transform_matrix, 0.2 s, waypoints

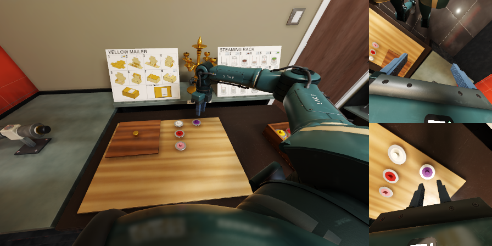R 513 -375 97, 0 0 -100, 33 -94 0, 32. L 263 235 419, 0 0 -100, 0 100 0, 110. Base. Head -30 42. Camera 102 -41 485, 64 -37 -67, -50 -87 0
right matrix: 0.943 0.333 -0.001 0.513 0.333 -0.943 0.000 -0.375 -0.001 0.000 -1.000 0.097; gripper: 0.032
left matrix: -1.000 -0.002 0.001 0.263 -0.002 1.000 0.000 0.235 -0.001 0.000 -1.000 0.419; gripper: 0.110
base: 0.000 0.000 0.000
head: -0.523 0.732

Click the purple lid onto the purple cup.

right matrix: 0.943 0.334 0.005 0.524 0.334 -0.943 0.000 -0.365 0.005 0.001 -1.000 0.069
head: -0.520 0.732
